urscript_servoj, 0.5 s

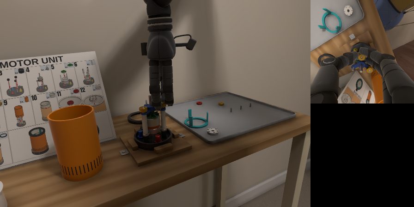R joints 92 27 -115 128 -70 -13 61, 518 -73 136, 0 0 -100, -60 80 0, 11, tips 0 -22 176, 15 1 174, -15 21 178. Torso joints 897. Base. Camera 163 308 307, 68 -66 -32, -71 -70 -7
servoj([1.6098, 0.4767, -2.0039, 2.2332, -1.2205, -0.2219, 1.0697])
rq_move(237)
set_thumb([0.000, -0.022, 0.176])
set_index([0.015, 0.001, 0.174])
set_middle([-0.015, 0.021, 0.178])
set_torso([0.897])
set_base([0.000, 0.000, 0.0000])

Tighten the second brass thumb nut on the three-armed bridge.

servoj([1.6475, 0.4683, -2.0494, 2.2281, -1.1772, -0.2087, 0.1535])
rq_move(224)
set_thumb([0.000, -0.021, 0.176])
set_index([0.015, 0.019, 0.177])
set_middle([-0.015, 0.020, 0.178])
set_base([0.000, 0.000, -0.0001])
